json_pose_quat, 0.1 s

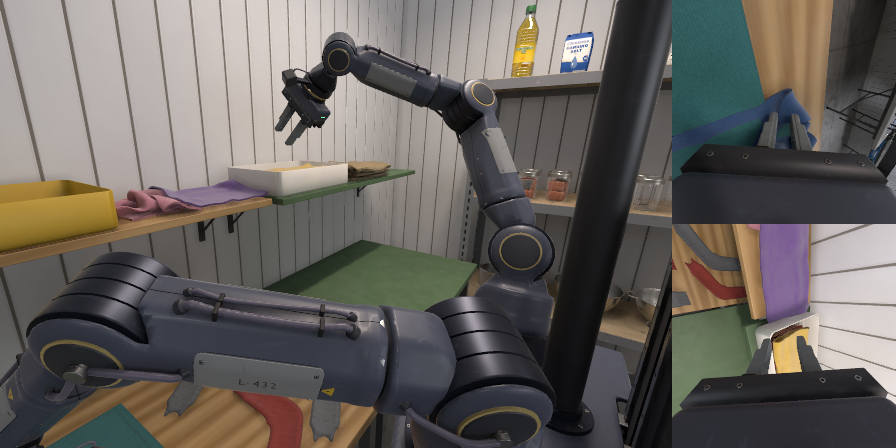R 590 -94 589, 71 0 -70, 70 1 71, 36. L 421 517 41, -55 14 -82, -80 20 57, 18. Base. Camera 21 505 585, 55 -79 -27, -82 -57 1
{"right": {"position": [0.590, -0.094, 0.589], "rotation": [0.273, 0.651, 0.654, 0.271], "gripper": 0.036}, "left": {"position": [0.421, 0.517, 0.041], "rotation": [0.183, 0.585, -0.754, -0.237], "gripper": 0.018}, "base": [0.000, 0.000, 0.000]}

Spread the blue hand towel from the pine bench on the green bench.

{"left": {"position": [0.419, 0.516, 0.055], "rotation": [0.151, 0.605, -0.759, -0.189], "gripper": 0.035}}
